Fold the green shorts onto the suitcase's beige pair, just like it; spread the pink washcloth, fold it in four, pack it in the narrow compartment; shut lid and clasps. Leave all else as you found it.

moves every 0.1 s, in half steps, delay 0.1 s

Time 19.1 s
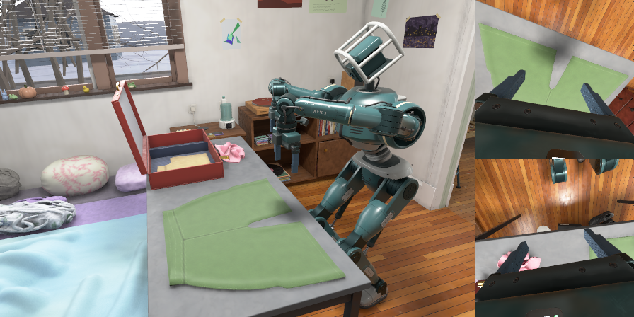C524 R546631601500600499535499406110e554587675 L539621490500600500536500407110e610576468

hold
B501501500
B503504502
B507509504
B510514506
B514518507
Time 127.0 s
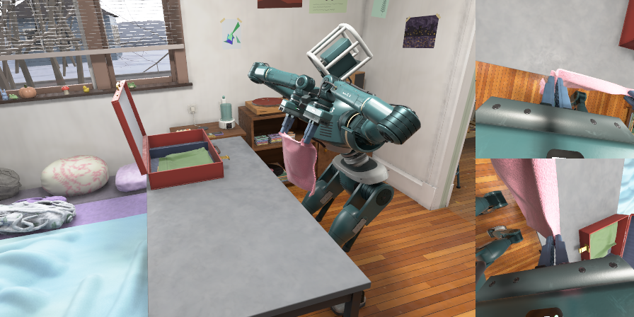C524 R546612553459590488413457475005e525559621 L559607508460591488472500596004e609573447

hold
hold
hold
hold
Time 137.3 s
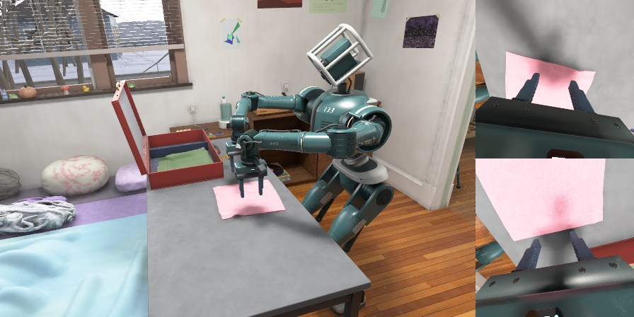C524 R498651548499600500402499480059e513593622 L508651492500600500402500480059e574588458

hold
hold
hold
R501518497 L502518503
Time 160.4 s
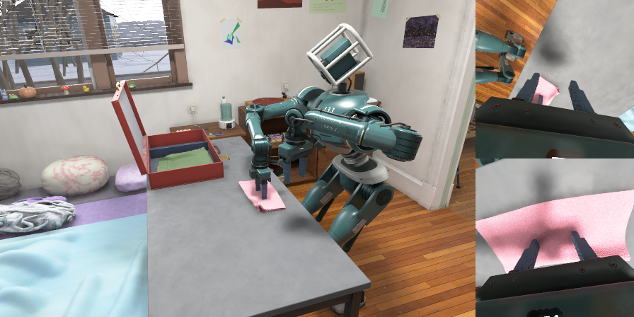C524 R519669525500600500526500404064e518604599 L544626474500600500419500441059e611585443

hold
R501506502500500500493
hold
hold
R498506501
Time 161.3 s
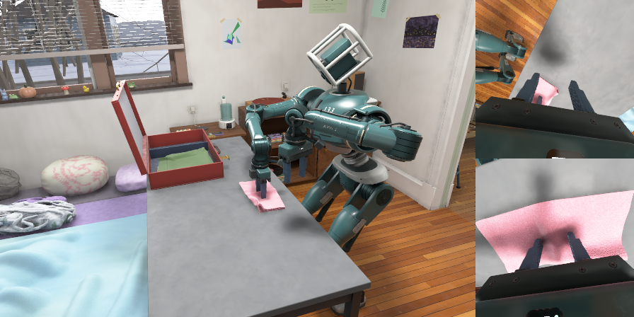C524 R519669525500600499526499404050e517604600 L544626474500600500419500441059e611585443

R501506502502500499493
hold
hold
hold
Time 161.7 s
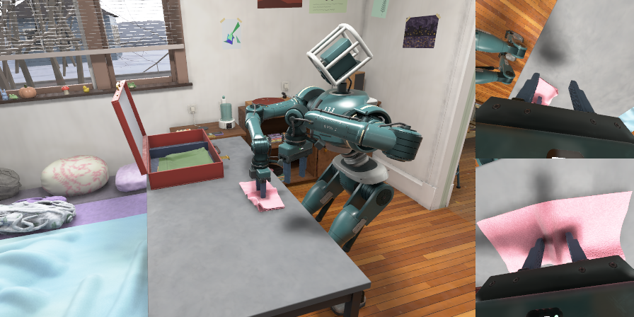C524 R519669525500600500526500404043e518604599 L544626474500600500419500441059e611585443

R500506500500500500492
hold
hold
hold
R501506502502500499492
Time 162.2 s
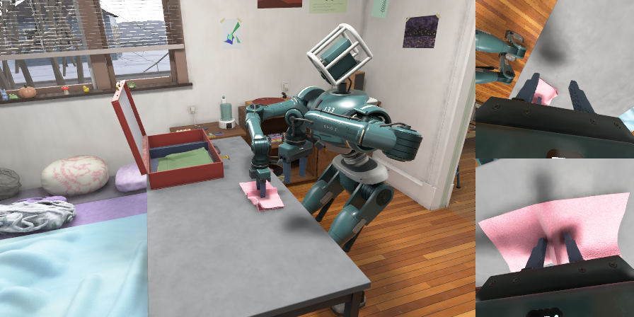C524 R519669525500600500526500404036e518604599 L544626474500600500419500441059e611585443

hold
R500506500500500500500
hold
R501506502500500500492
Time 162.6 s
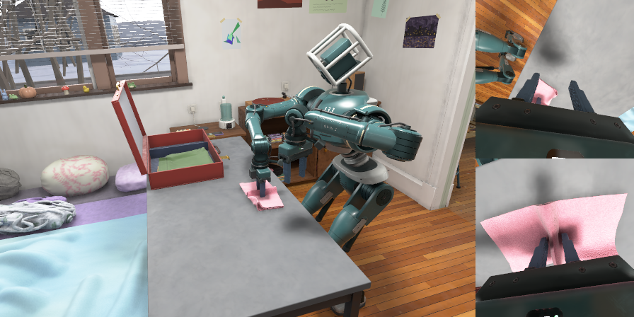C524 R519669525500600500526500404028e518604599 L544626474500600500419500441059e611585443

hold
hold
hold
R500506500502500499492
hold
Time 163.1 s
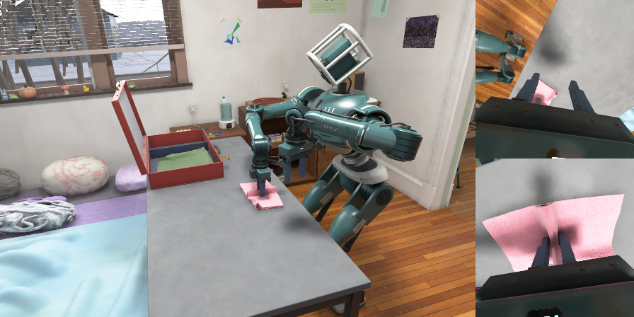C524 R519669525500600500526500404020e518604599 L544626474500600500419500441059e611585443

hold
hold
R500506500500500500493
R500506500500500500493
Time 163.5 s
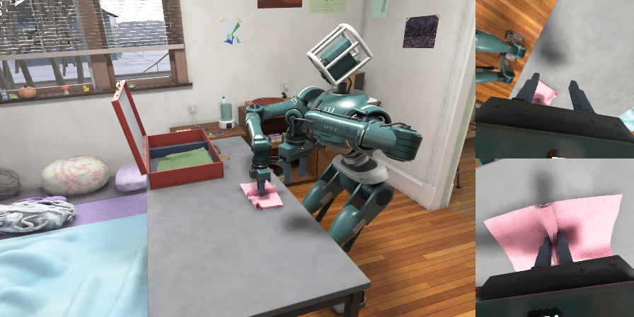C524 R519669525500600500526500404014e518604599 L544626474500600500419500441059e611585443

R501506502500500500495
R501506502500500500495
hold
hold
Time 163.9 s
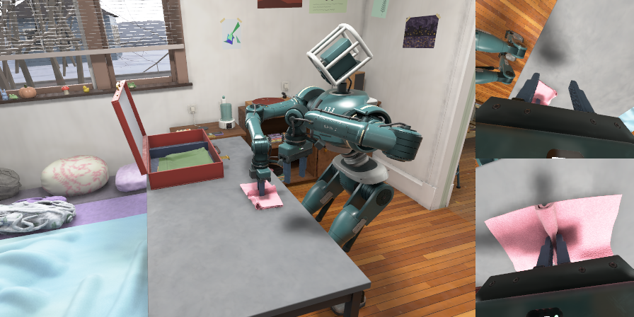C524 R519669525500600500526500404009e518604599 L544626474500600500419500441059e611585443

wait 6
R500490500
R500476500
R500464500
R500458500
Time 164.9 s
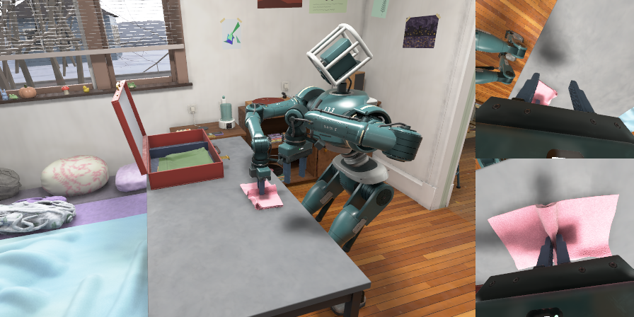C524 R519667525500600500526500404008e518603599 L544627474500600500419500441059e611585443

R500454500
R500452500
R499446503500504500500
R499440505500510500500
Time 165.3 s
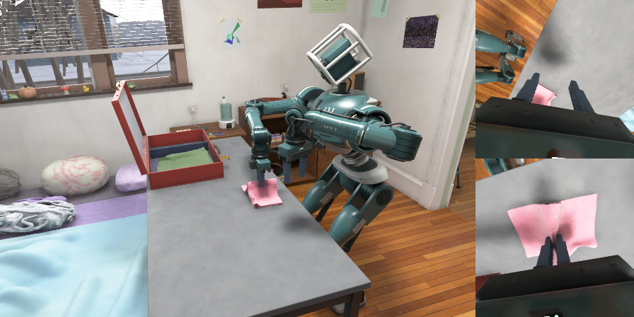C524 R519657525500600500526500404008e517598600 L544626474500600500419500441059e611585443

R496438509500512500500
R496436514500512500500
R496442516500512500500
R496450516502514499500
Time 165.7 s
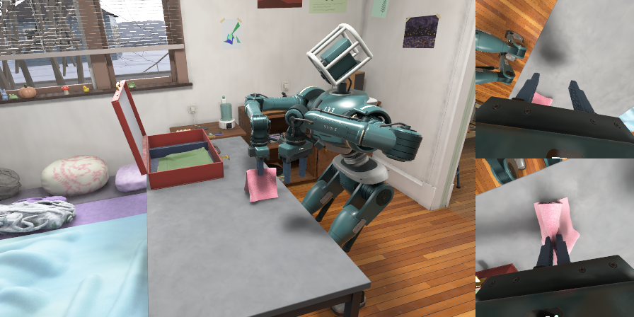C524 R518646526500600500520500402008e517591602 L544626474500600500419500441059e611585443

R494462517502522499500
R494470517500530500500
R493474520500534500500e498476522
R493474525500536500500
